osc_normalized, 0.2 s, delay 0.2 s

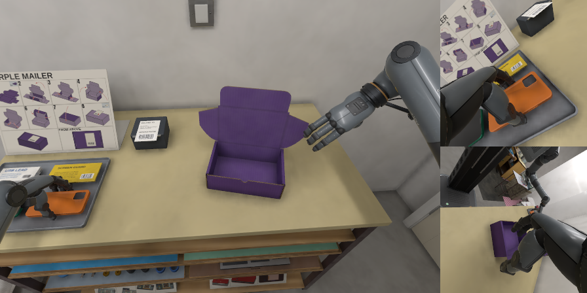R 617 -208 1036, 25 25 -94, -66 75 2, 75, tips 16 1 123, 28 92 125, 6 93 125, -17 92 121. L 393 534 878, 1 -6 -100, -98 -22 1, 73, tips 17 -4 124, 28 -93 125, 6 -93 125, -17 -93 121. Base. Camera 131 12 1443, 70 11 -70, 15 -99 0

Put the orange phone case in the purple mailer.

[0.000, 0.000, 0.000, 0.000, 0.000, 0.000, -0.55, 0.000, 0.000, 0.000, 0.000, 0.000, 0.000, 0.000, 0.000, 0.000, 0.000, 0.000, 0.000, 0.001, -0.055, 0.179, 0.000, 0.000, 0.000, -0.21, 0.000, 0.000, 0.000, 0.000, 0.000, 0.000, 0.000, 0.000, 0.000, 0.000, 0.000, 0.000, 0.000, 0.000, 0.000]
